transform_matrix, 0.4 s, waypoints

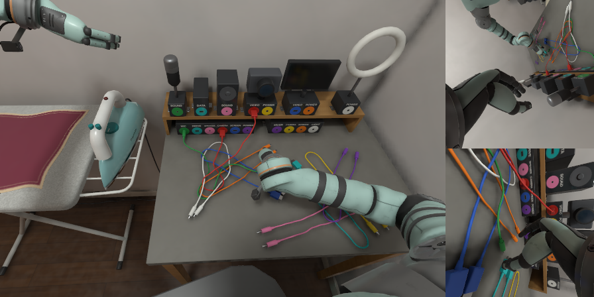R 419 -316 46, 6 -55 -84, 100 4 5, 40, tips 13 3 105, 13 74 106, 6 36 62. L 637 46 381, 53 -66 -53, 78 63 0, 20, tips 13 -23 105, 18 -55 105, 4 -56 105. Base. Head -19 46. Camera 121 -27 606, 57 -22 -79, -32 -95 3
right matrix: -0.003 0.998 0.065 0.419 0.837 0.038 -0.546 -0.316 -0.547 0.052 -0.835 0.046; gripper: 0.040; thumb: 0.013 0.003 0.105; index: 0.013 0.074 0.106; middle: 0.006 0.036 0.062
left matrix: -0.333 0.779 0.531 0.637 0.416 0.627 -0.659 0.046 -0.846 0.001 -0.533 0.381; gripper: 0.020; thumb: 0.013 -0.023 0.105; index: 0.018 -0.055 0.105; middle: 0.004 -0.056 0.105
base: 0.000 0.000 0.000
head: -0.332 0.811

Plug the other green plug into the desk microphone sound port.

right matrix: -0.007 0.996 0.086 0.421 0.813 0.056 -0.580 -0.319 -0.583 0.066 -0.810 0.045; gripper: 0.017; thumb: 0.013 0.020 0.105; index: 0.013 0.059 0.106
left matrix: -0.334 0.779 0.530 0.637 0.416 0.627 -0.659 0.046 -0.846 0.001 -0.533 0.380; index: 0.018 -0.056 0.106
